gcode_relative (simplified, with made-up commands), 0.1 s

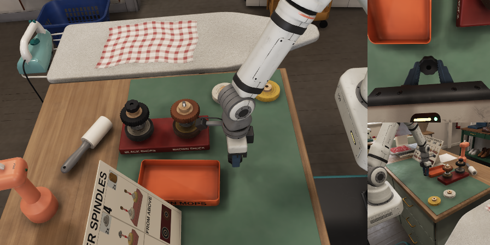R 503 167 70, 1 0 -100, 4 -100 0, 36. Base. Camera 542 739 903, 10 -64 -76, -99 -3 -10

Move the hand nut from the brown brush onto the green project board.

G91 G1 X0.0 Y0.0 Z-12.1 A0.0 B0.0 C0.0 S0.0
